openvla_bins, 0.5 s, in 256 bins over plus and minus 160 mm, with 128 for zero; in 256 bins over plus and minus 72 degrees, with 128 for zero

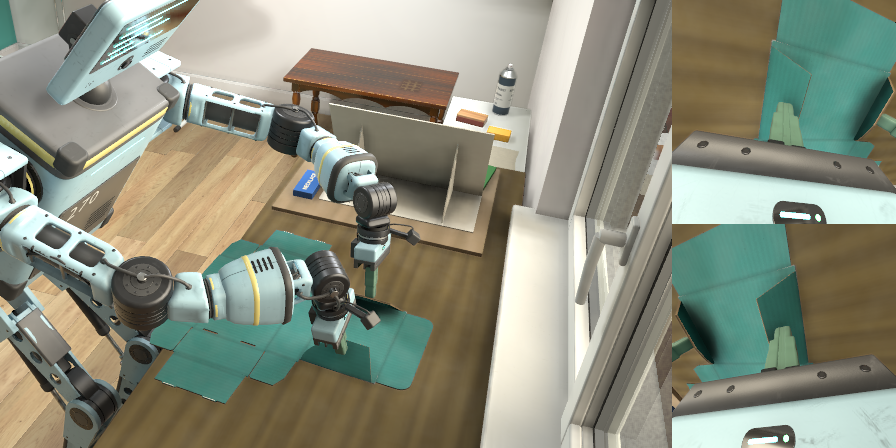R 9 241 1346, 13 72 68, -33 68 -65, 0. L 75 146 1495, -3 94 34, -35 31 -88, 0. Base. Camera 1002, 7 -83 -56

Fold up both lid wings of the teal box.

131 139 148 130 130 125 1 122 151 130 124 128 128 0 128 128 128
